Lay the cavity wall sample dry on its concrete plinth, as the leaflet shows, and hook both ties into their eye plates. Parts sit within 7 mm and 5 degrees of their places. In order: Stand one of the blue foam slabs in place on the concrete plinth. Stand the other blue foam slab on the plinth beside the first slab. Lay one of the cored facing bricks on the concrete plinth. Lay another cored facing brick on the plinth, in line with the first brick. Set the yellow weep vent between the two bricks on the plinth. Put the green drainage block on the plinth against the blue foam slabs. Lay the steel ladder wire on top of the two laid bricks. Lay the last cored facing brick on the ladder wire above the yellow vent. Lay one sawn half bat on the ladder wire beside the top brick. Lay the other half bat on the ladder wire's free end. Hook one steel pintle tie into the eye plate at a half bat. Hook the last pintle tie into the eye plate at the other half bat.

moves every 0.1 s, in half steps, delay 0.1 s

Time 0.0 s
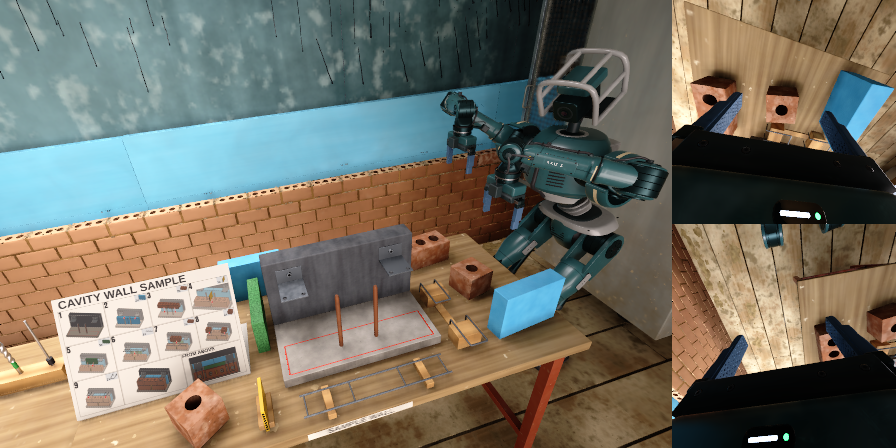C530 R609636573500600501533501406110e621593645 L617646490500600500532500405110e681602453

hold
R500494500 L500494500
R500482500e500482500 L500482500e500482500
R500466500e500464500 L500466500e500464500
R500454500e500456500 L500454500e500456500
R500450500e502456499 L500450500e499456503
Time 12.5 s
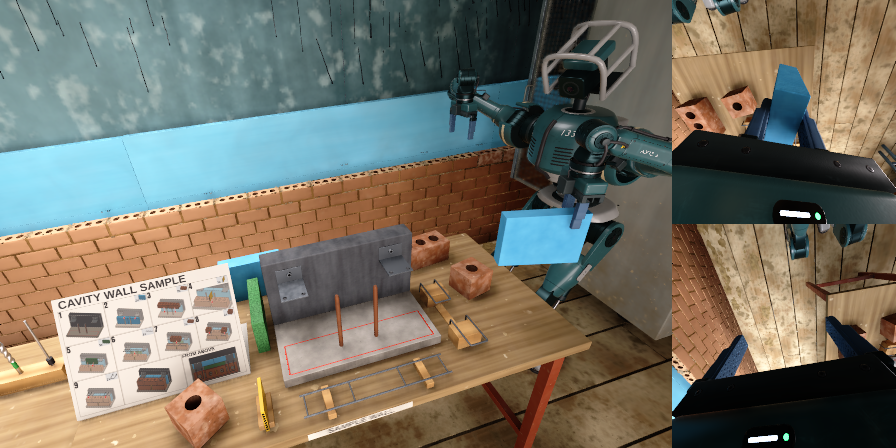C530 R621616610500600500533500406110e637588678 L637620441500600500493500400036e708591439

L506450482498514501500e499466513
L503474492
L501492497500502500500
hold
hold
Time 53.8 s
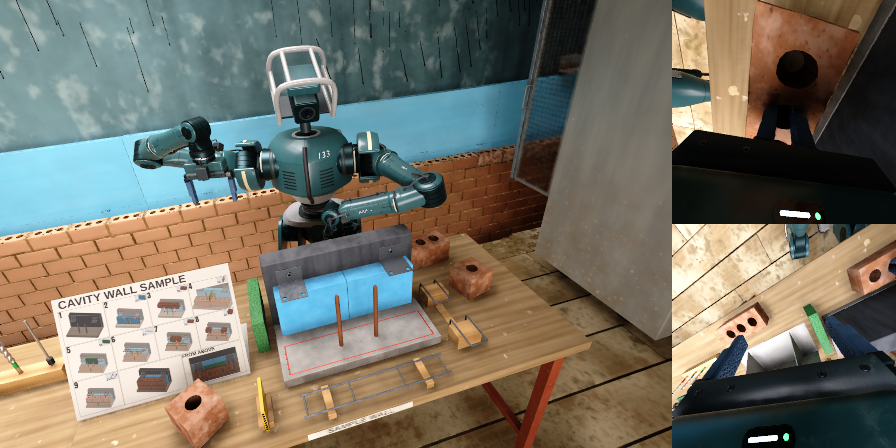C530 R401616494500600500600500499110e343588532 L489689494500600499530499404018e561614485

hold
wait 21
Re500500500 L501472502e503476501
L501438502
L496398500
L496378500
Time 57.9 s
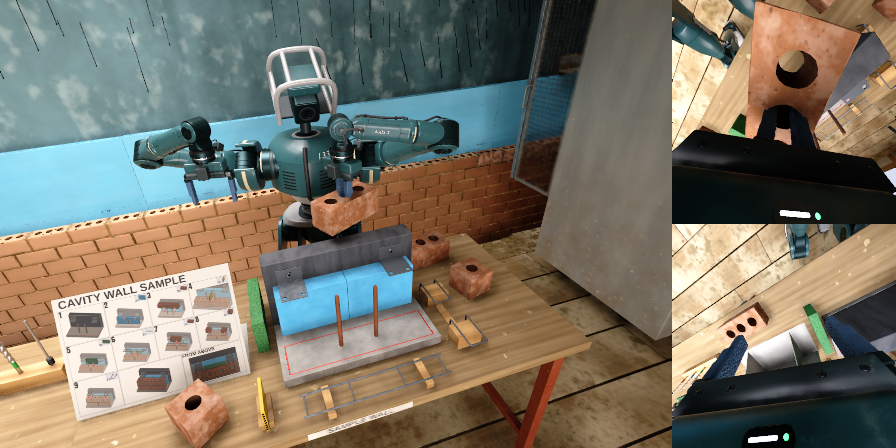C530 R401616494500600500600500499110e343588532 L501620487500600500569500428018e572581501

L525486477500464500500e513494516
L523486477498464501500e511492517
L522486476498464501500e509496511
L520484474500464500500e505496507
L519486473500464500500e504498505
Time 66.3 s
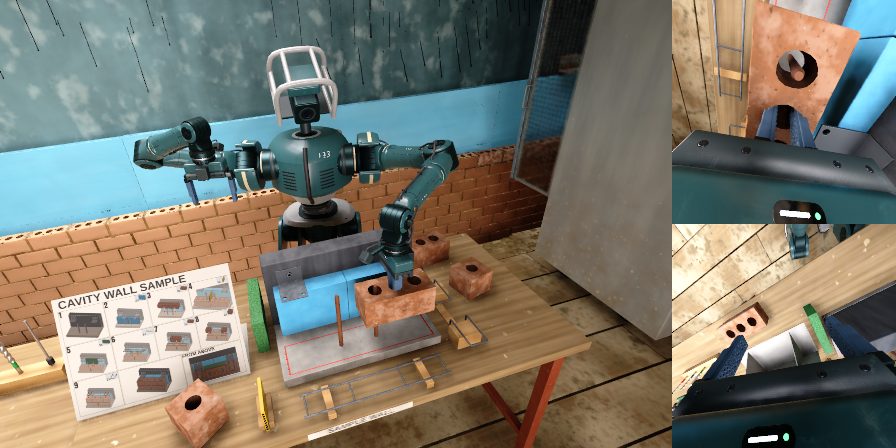C530 R401616493500600500600500499110e343588532 L527661430499600500474500597018e569593493

hold
hold
hold
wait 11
L498504501
L498524501
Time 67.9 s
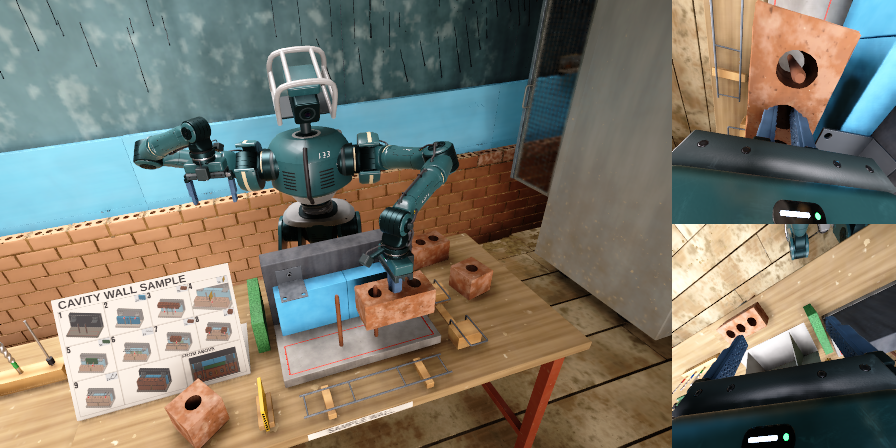C530 R401616493500600500600500499110e343588532 L527662431499600500474500597018e569594492

L501540502
L500538500
L498536501499500498500
L496530502e493508494
L499520503
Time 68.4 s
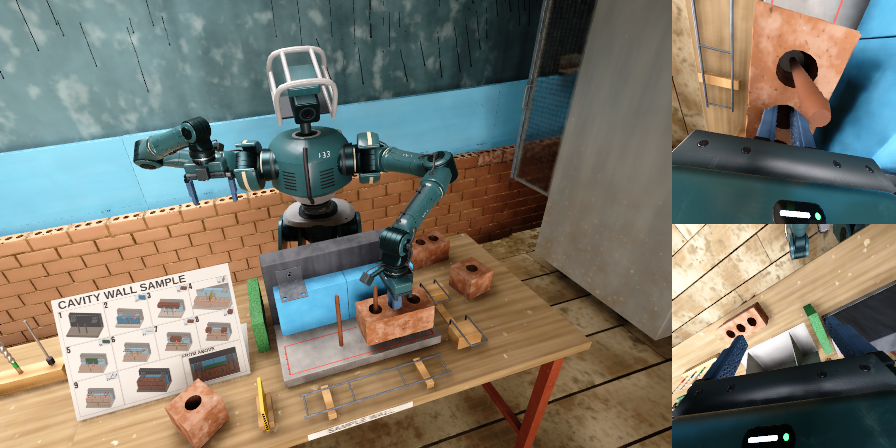C530 R401616493500600500600500499110e343588532 L527677430500600500474500597018e568601490

L499508503
L498502501
L499504503
L499504503
hold
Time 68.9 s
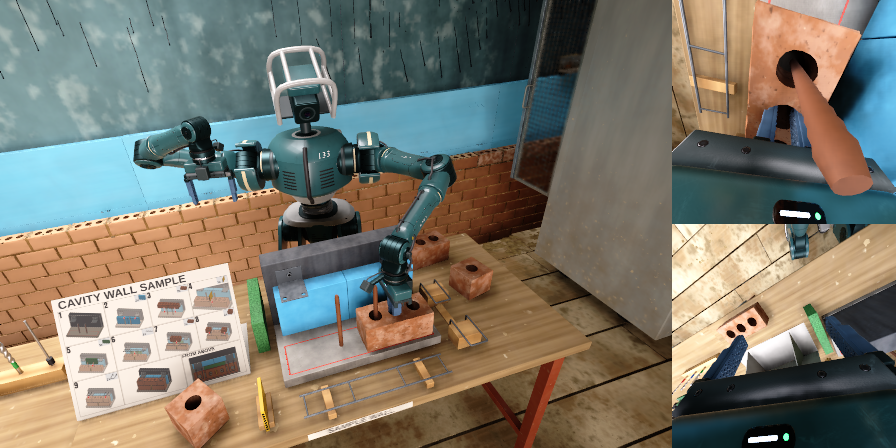C530 R401616494500600500600500499110e343588532 L527682430500600500474500597019e567603489

hold
hold
hold
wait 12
L499502503497500499491
L499502503497500499491
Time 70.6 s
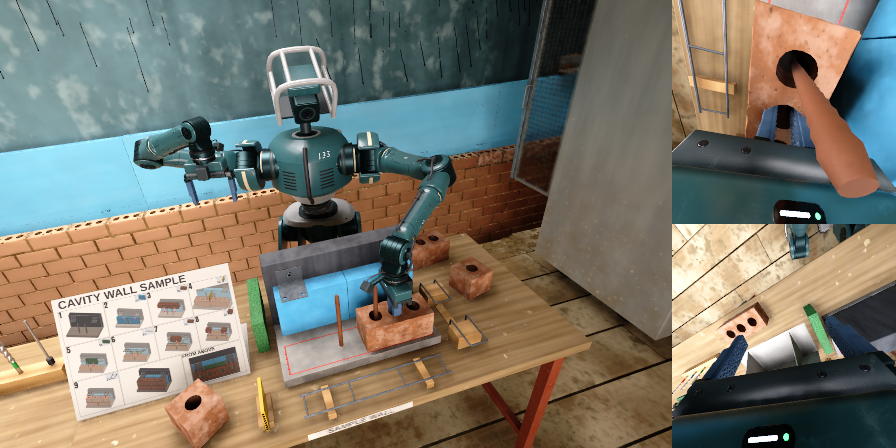C530 R401616494500600500600500499110e343588532 L527682430500600500474499597018e567603489

L502506504499500498494
hold
hold
hold
R497500497500502500460 L501498502
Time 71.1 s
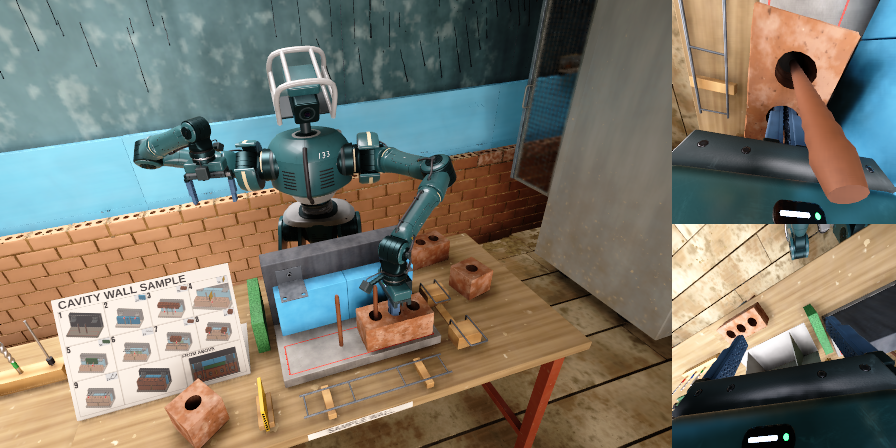C530 R401616494500600500600500499110e343588532 L527682430500600500474500597005e567603489

R477500481500510500460 L501478502
R452500463500522500460 L500452500
R433500448500530500460 L500436500
R422502437500536500460 L504430500500502500500e504466509
R419510436500540500460 L528434506500512500500e519468520
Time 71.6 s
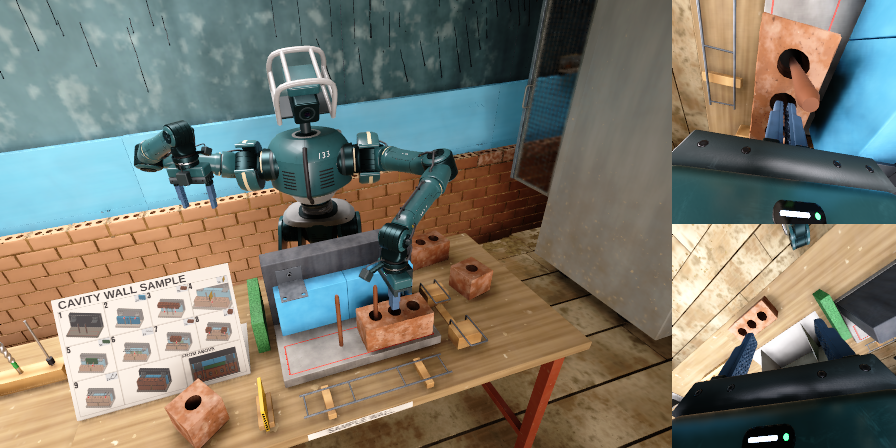C530 R390616485500600500598500481076e341591533 L527671430500600499474501597005e568599491

R417520441500542500460 L557440513502524499500e538480534
R420538449499546503460 L579452524502534499500e551488544
R424556458499548503460 L590462530500540500500e556492552
R435574473498548501462 L595466532500542500500
R446588485498546501500 L594468533502542499500
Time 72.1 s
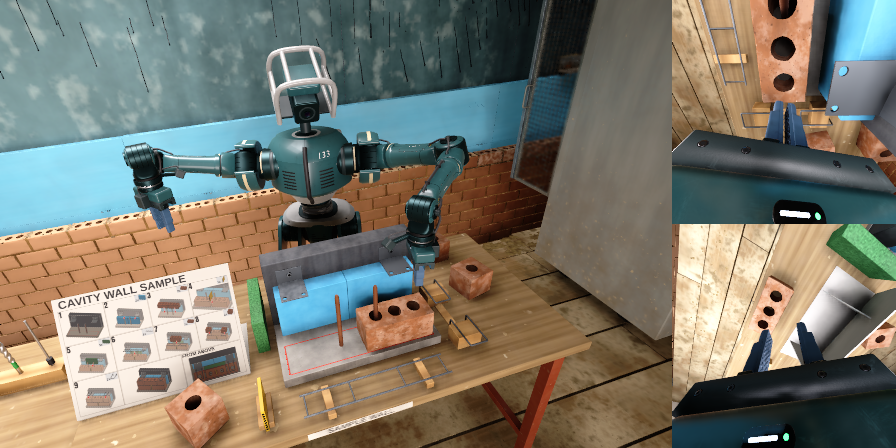C530 R368627471500600501581500442031e339596534 L546657436500600499502501600005e579594501

R457596496498542501500 L594468533502542499500
R467598503500540500500 L594470533502542499500
R471598508500538500500 L595468532502542499500e533504547
R472600510500538500500 L595468530502542499500e528502547
R470598510498538501500 L593468531500542500500e525504544
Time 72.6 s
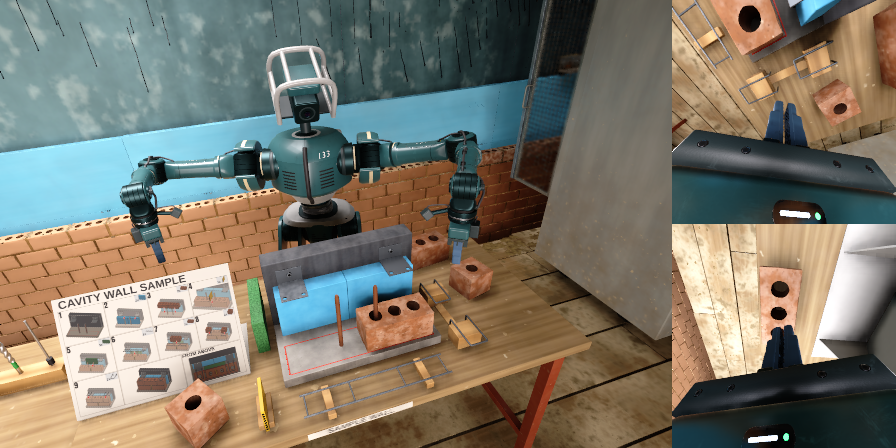C530 R358654471500600501552501415003e336606541 L573648444500600500542500591005e592595516

R471594508498536501500 L594468533500542500500
R477576507499528498500 L594468533502542499500
R484554504499520498500 L594468533502542499500
R492528501500510500500 L594468533501542497500
L594468533500542500500
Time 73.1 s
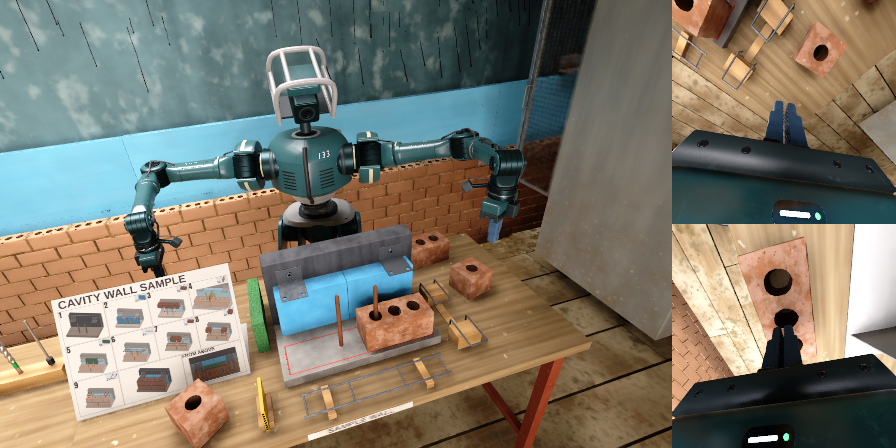C530 R351674473500600500527500404003e335611546 L599638453499600500574501567005e597598526

L593470531500542500500
L588470529501540497500e499486503
L567476522501532497500
L547482515499522498500
L525492507
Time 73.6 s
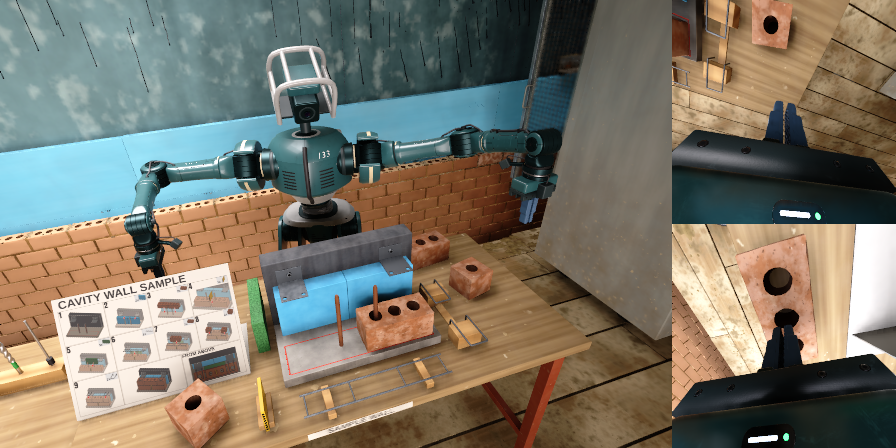C530 R351675473500600500527500404003e335611545 L621631461500600500593500537005e598596529

hold
L499500498502502499500
hold
hold
hold
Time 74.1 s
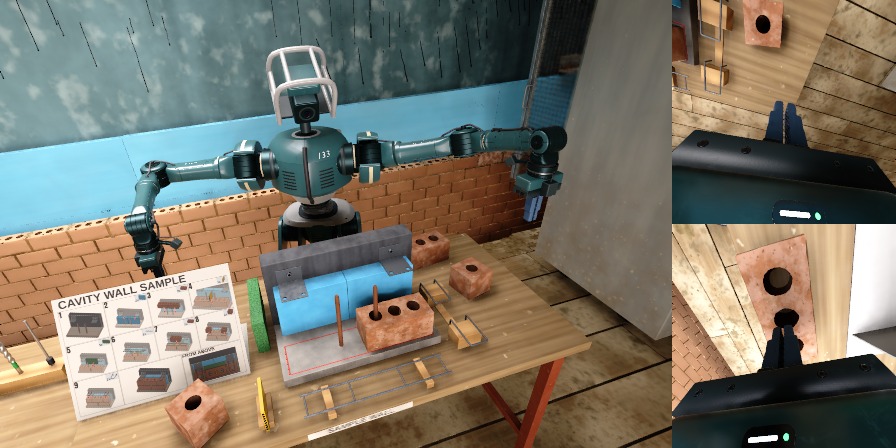C530 R351675473500600500527500404003e335611545 L623630461500600500594500534005e598596529

hold
hold
hold
L499498498
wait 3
R506522498
R511546495498500501500
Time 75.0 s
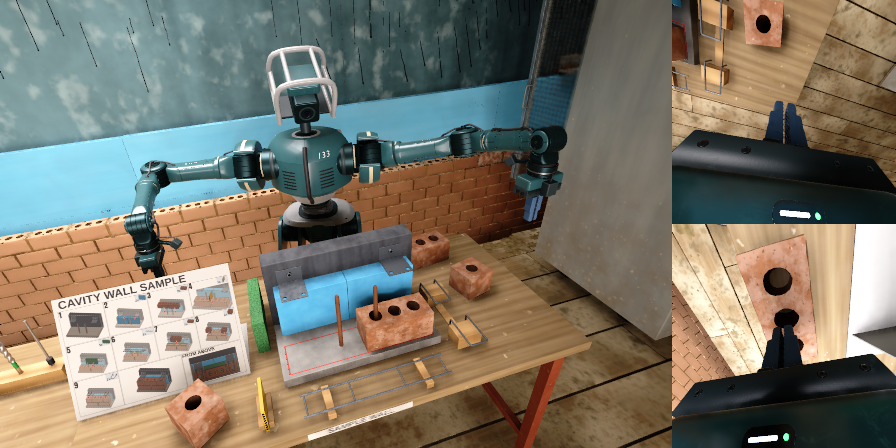C530 R352675473500600500527500404003e335611545 L623630461500600500594500534005e598596528

R509554496
R504550498
R500538500
R500526500500500500529
R500516500
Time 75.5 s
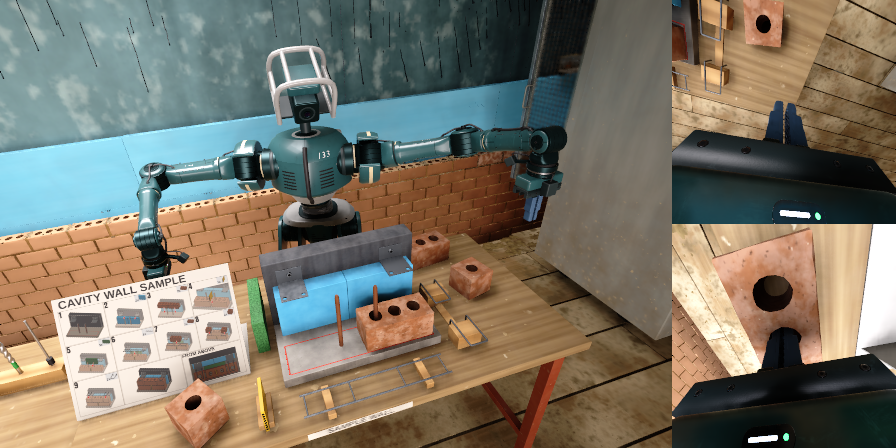C530 R353688472500600500527500404003e336612542 L623630461500600500594500534005e598596528

R500508500
hold
R499502503
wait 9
R501498502
R501474502
R507444501
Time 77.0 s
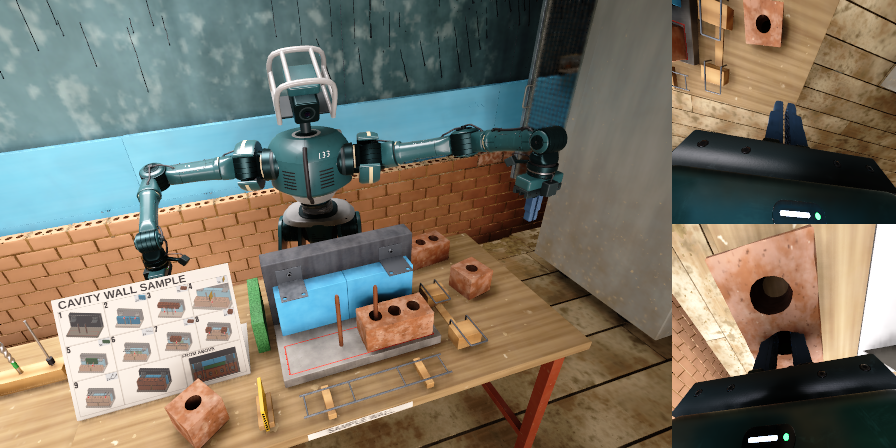C530 R353689472500600500527500404018e336612542 L623630461500600500594500534005e598596528

R527410493498502501500
R549390488496504500500
R560392488496506500500e504476490
R561394490497506499500e505472481
R562394492497506499500e507472475
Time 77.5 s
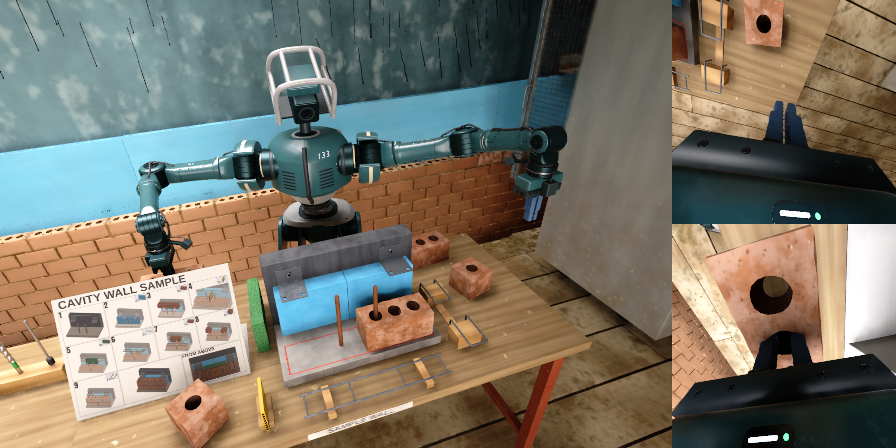C530 R361672472500600501524501403018e336609542 L623630461500600501594500534005e598596528

R562396492498506501500e508470473
R560396493496504502500e513462469
R560396493496504500500
R560396494497506499500
R562398492497506499500
